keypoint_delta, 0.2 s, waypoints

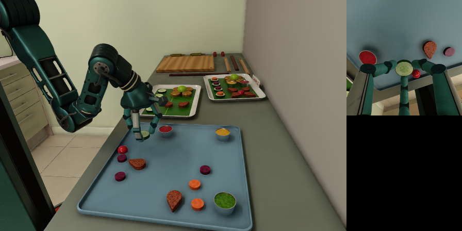R -117 361 600, 0 100 -1, -89 0 -45, 39, tips 0 -28 152, 24 14 152, -24 14 152. Base. Camera 427, -3 46 89, 100 6 0

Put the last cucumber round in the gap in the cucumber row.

R502500566484500500515500504t500505498i493496498m507496498 B500500500
